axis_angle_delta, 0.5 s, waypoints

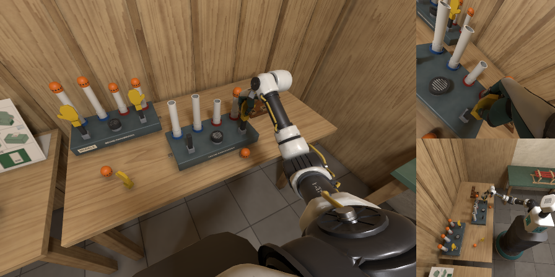R 561 -451 204, 1 0 -100, 98 18 1, 7, tips 15 34 124, 21 56 126, 4 54 124, -13 51 122, -28 52 110. Base. Head -25 48. Camera 64 -37 721, 60 -28 -75, -42 -91 0

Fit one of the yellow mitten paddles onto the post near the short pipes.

position: -0.1 0.0 -1.3; rotation: 0.38 0.92 0.10 0.3; gripper: 0.0; thumb: 0.0 1.0 -0.3; index: 0.0 -0.7 -0.3; middle: 0.0 -0.2 -0.1; ring: 0.1 -0.2 -0.1; little: 0.0 0.0 0.0
base: 0.0 0.0 0.0
